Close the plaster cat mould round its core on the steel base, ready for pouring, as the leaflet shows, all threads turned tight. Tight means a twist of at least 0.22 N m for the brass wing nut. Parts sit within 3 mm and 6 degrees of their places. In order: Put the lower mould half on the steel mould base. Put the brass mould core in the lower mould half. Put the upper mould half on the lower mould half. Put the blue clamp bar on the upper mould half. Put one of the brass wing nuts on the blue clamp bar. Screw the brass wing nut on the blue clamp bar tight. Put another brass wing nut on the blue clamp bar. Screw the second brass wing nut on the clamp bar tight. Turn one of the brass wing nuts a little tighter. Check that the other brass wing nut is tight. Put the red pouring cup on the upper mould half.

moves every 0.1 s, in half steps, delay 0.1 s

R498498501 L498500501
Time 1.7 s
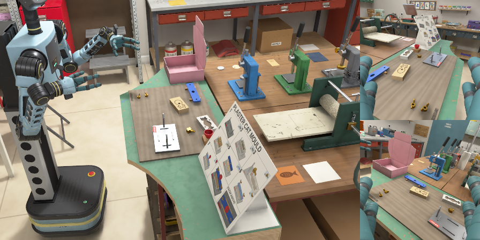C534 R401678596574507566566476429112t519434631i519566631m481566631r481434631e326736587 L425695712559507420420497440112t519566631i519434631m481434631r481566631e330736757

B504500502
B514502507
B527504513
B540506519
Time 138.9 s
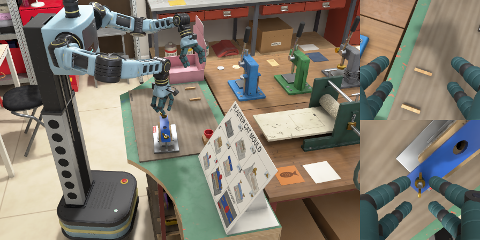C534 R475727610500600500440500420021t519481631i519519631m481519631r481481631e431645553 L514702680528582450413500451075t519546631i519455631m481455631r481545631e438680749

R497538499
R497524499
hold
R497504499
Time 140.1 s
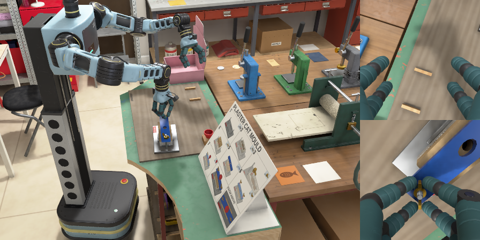C534 R475733610500600500437500422002t519490631i519509631m481509631r481491631e432648554 L514702680528582450413500451075t519546631i519455631m481455631r481545631e438680749

Rt500504500i500500501m500499500r500500499
Rt500504499i500493497m500492497r500508497
Rt500513493i500478487m500477487r500523487
Rt499521486i500466475m500465475r500534476
R497500499500504500500t499523484i500464472m500463471r500536472
R497498499500528500500t500522485i500465473m500464472r500535473
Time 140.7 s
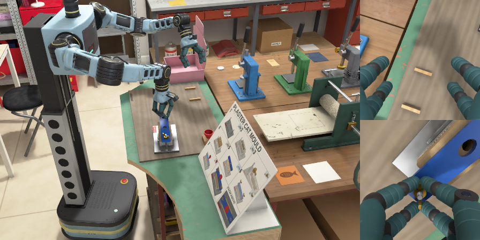C534 R475733610500600500437500422000t519493630i519507630m481507631r481493630e432648554 L514702680528582450413500451075t519546631i519455631m481455631r481545631e438680749

R497498499500556500500t500522486
R498498501499576498500i500466474r500535474
R498498501499584498500i500467475e504498502
R498498501499586498500
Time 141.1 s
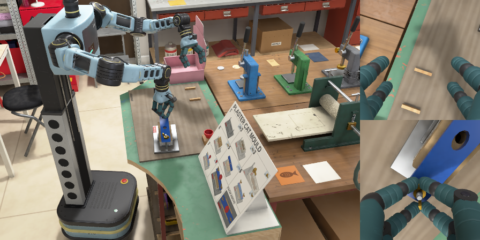C534 R475733610499600500422500437000t519492630i519505630m481507631r481494630e432648554 L514702680528582450413500451075t519546631i519455631m481455631r481545631e438680749

R497498499500584500500i500468476r500533475
R497498499500580500500
R497498499500574500500
R497498499499568498500
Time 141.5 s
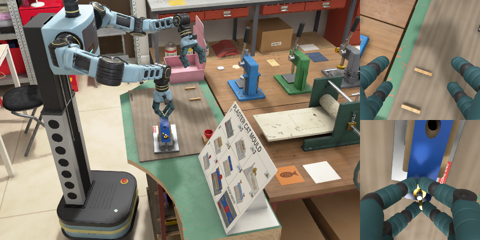C534 R475733610499600500403499476000t518491630i519504630m481508631r481495630e432648554 L514702680528582450413500451075t519546631i519455631m481455631r481545631e437680749

R497498499499564498500i500470478m500462471r500531477
R497498499499554498500
R497498499500546500500
R497498499500532500500t501526485i500472479m500460470r500529479e504496502
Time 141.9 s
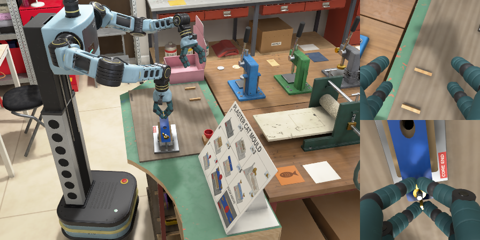C534 R475733610500600500400500509000t518489630i519503629m481510632r481496629e432649554 L514702680528582450413500451075t519546631i519455631m481455631r481545631e437680749

hold
hold
hold
hold
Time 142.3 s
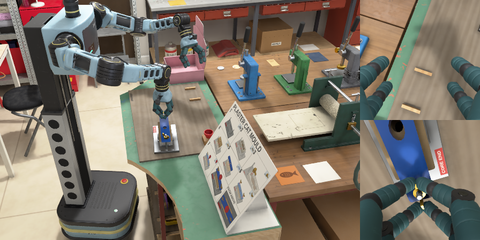C534 R475733610500600500402500521000t518489630i519502629m481510632r481497629e432648554 L514702680528582450413500451075t519546631i519455631m481455631r481545631e438680749

Rt501527484i499473480m500460469
Rt501521489i500479486m500467479r500522486
Rt500508497i500492496m500488495r500508496
Rt500499500i500501500m500501500r500499500
Rt500497500i500503500m500503500r500497500
Rt500496500i500505500m500504500r500495500
Rt501493500i500513501m500507499r500488500
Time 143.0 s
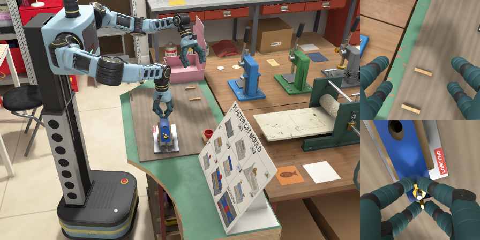C534 R475733610500600500403500522002t518486631i519504630m481513632r481495630e432648554 L514702680528582450413500451075t519546631i519455631m481455631r481545631e438680749

Rt501493500m500505499r500489501
Rt500498500m500503499
R498494501t500502500
R498478501i500502500
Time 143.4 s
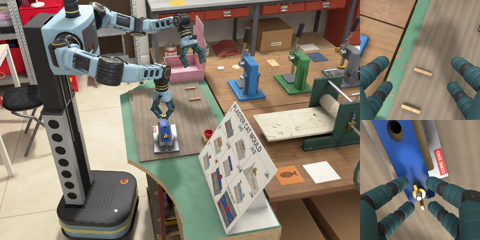C534 R475733610500600500403500523021t518479631i519516631m481519631r481484631e432648554 L514702680528582450413500451075t519546631i519455631m481455631r481545631e438680749

R499460498i500502500r500498500
R497450492500494500500
R498450482500486500500
R503462454500466500500
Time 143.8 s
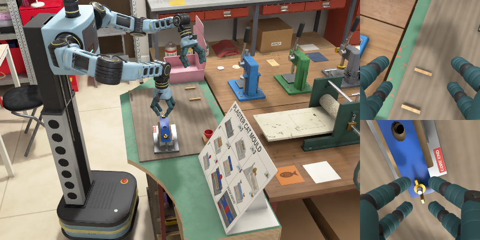C534 R475728610500600500403500523020t518482631i519518631m481519631r481482631e431646553 L514702680528582450413500451075t519546631i519455631m481455631r481545631e438680749

R505478426500444500500
R510490394500420500500
R511496374500404500500
R512498358498394501500
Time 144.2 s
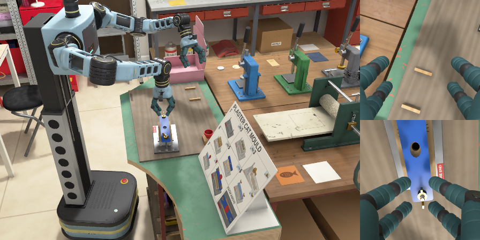C534 R476724601500600500400500498021t518482631i519518631m481519631r481481631e426645547 L514702681528582450413500451075t519546631i519455631m481455631r481545631e438680749

R512498358498392501500e448500460
R511500371499400498500
R509498392499416498500
R505500429499442498500
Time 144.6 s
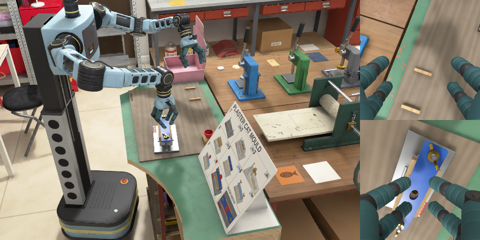C534 R479724579500600500416500446021t518482631i519518631m481519631r481481631e417645540 L514702680528582450413500451075t519546631i519455631m481455631r481545631e438680749

R500498461
hold
hold
hold
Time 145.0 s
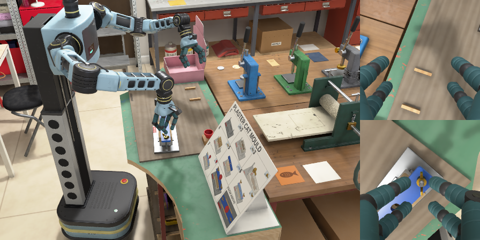C534 R480724570500600500432500427021t518482631i519518631m481519631r481481631e414646538 L514702680528582450413500451075t519546631i519455631m481455631r481545631e438680749

hold
R496508501
R496520501
R494534499
R494542499500498500500
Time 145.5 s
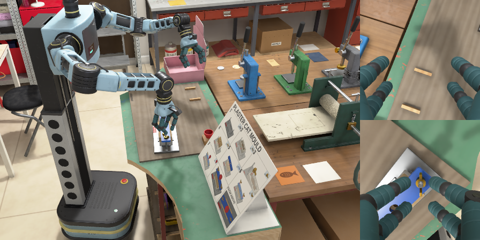C534 R480725570500600500432500426021t518482631i519518631m481519631r481481631e414646538 L514702680528582450413500451075t519546631i519455631m481455631r481545631e438680749

R496542501
R497536499
R497524499500500500500
R498512501
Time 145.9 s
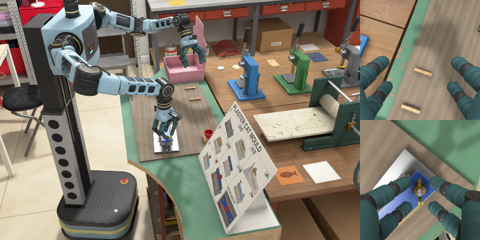C534 R479731570500600500433500426021t518482631i519518631m481519631r481481631e415648538 L514702680528582450413500451075t519546631i519455631m481455631r481545631e438680749

hold
Rt500504500i500496500m500496500r500504500
hold
Rt500504500i500496500m500496500r500504500
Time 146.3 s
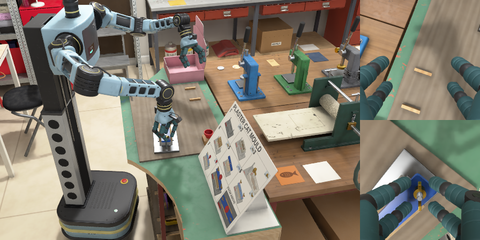C534 R479733570500600500433500426017t518484631i519517631m481517631r481483631e415649539 L514702680528582450413500451075t519546631i519455631m481455631r481545631e438680749

Rt500504500i500496500m500496500r500504500
Rt500504500i500496500m500496500r500504500
Rt500504500i500496500m500496500r500504500
Rt500504500i500496500m500496500r500504500
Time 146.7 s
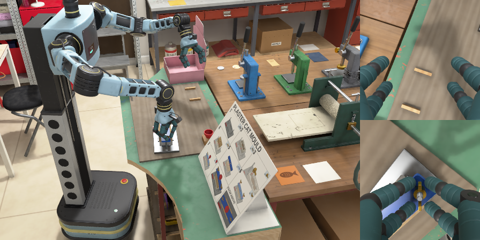C534 R479733570500600500433500426009t518488631i519513631m481513631r481487631e415649539 L514702680528582450413500451075t519546631i519455631m481455631r481545631e438680749

Rt500504500i500496500m500496500r500504500
Rt500505500i500496500m500496500r500504500
Rt500499500i500498500m500495500r500504500
Rt500505498i500493497m500493497r500507497
Rt500515492i500478488m500478488r500521488
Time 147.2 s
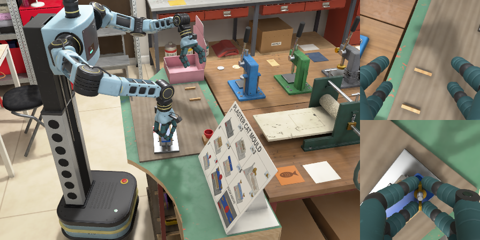C534 R479733570500600500433500426002t518491631i519509631m481509632r481491631e415649539 L514702680528582450413500451075t519546631i519455631m481455631r481545631e438680749

Rt500524485i500467476m500467476r500533476
Rt500525484i500465474m500465474r500535474
R497498499500502500500
R497498499500514500500m500466474
R497498499500526500500
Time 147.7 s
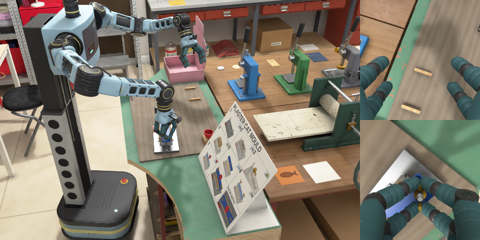C534 R479733570500600500432500426000t518494630i519507630m481507630r481493630e415649539 L514702680528582450413500451075t519546631i519455631m481455631r481545631e438680749

R497498499500536500500r500533475
R497498499500538500500
R497498499500534500500i500468476m500464473r500531476
R497498499500530500500i500470477r500530477
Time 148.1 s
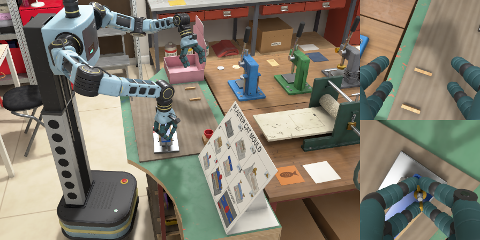C534 R479733570500600500423500436000t518491631i519505630m481509631r481495629e415649539 L514702680528582450413500451075t519546631i519455631m481455631r481545631e438680749

Ri500471478m500462472r500528478
R496498501500514500500
Ri500473480r500527480
hold
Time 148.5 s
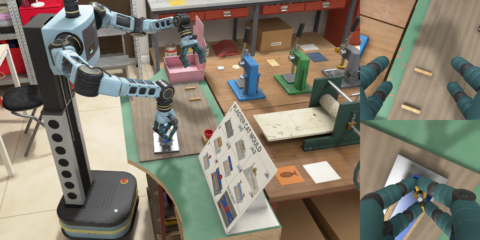C534 R479733570500600500417500445000t517490631i519503629m481511631r481497629e415649539 L514702680528582450413500451075t519546631i519455631m481455631r481545631e438680749

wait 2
Rt501515493i500485491m500478488r500514491
Rt500501500i500500499m500501500r500501500
Rt500498500i500502500m500502500r500498500
Rt500496500i500504500m500504500r500496500
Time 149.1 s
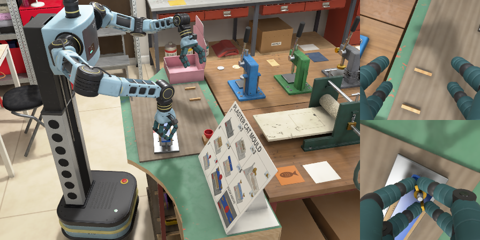C534 R479733570500600500416500446000t517488632i519504629m481513632r481496629e415649539 L514702680528582450413500451075t519546631i519455631m481455631r481545631e438680749

Rt500493499i500511500m500506499r500489500
Rt501494499i500512501r500488501
Rm500503500
Rt501500500i500505501r500495501
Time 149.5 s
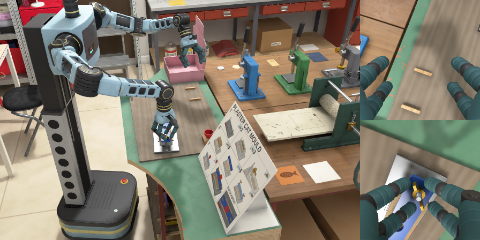C534 R479733570499600500415500447019t518480631i519515630m481519631r481485630e415649539 L514702680528582450413500451075t519546631i519455631m481455631r481545631e438680749

R499484503m500499500
R498460501m500499500
R505440504496498498500t500488501i500515501m500513500r500486501e501474502
R517434508492494496500t500483501i500519501m500518500r500481501
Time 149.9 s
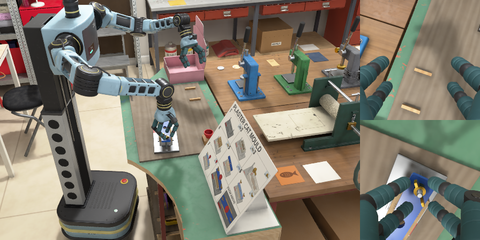C534 R479730570500600500415500447021t518481631i519518631m481519631r481482631e415649538 L514702680528582450413500451075t519546631i519455631m481455631r481545631e438680749

R546444514483486490500t500485500r500484500
R584464527472476480500
R618482538462464470500
R643494545454456461500
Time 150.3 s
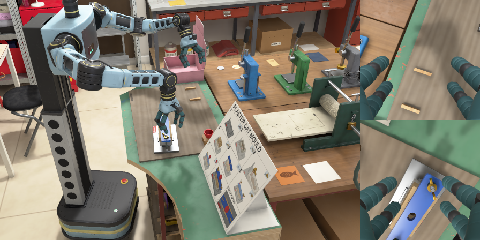C534 R490722573508599489421500439055t518464631i519535631m481536631r481465631e421644543 L514702680528582450413500451075t519546631i519455631m481455631r481545631e438680749

R655502549454452454500r500499500
R662510552455452448500
R650522550459454448500e571524592
R634536544464458452500
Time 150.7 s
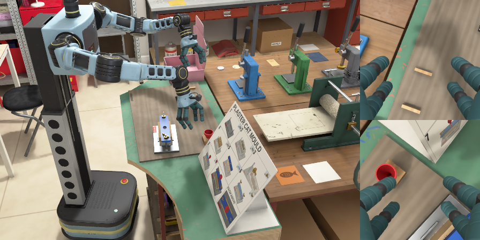C534 R512723578532591473436500423056t518464631i519536631m481536631r481464631e431645553 L514702680528582450413500451075t519546631i519455631m481455631r481545631e438680749

R601536535474466462500
R561526521485478474500
R527514511
R507506503497494492500
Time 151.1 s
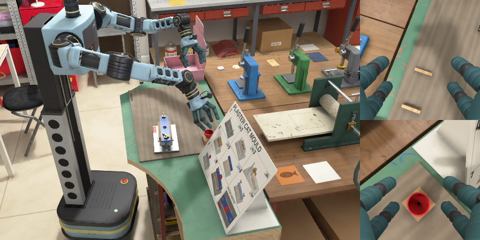C534 R528727584552579469449499414056t518464631i519536631m481536631r481464631e439650565 L514702681528582450413500451075t519546631i519455631m481455631r481545631e438680749

R498502501
R498500501
hold
R498504501
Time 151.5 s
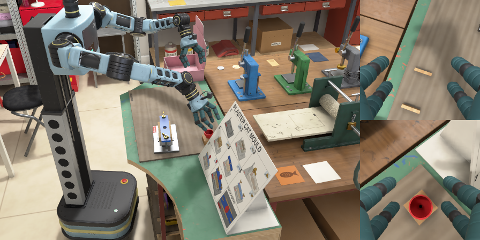C534 R529728584555578469451500413056t518464631i519536631m481536631r481464631e439650566 L514702680528582450413500451075t519546631i519455631m481455631r481545631e438680749

R497514499
R498528497
R498542497
R498548497
